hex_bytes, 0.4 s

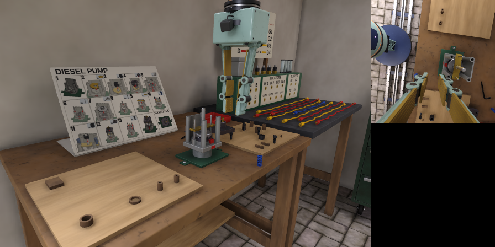R 138 121 651, -1 100 0, -69 -1 72, 31. Camera 283, 0 26 97, 100 -1 0

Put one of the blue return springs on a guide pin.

69B508B087EF80E7FECF3
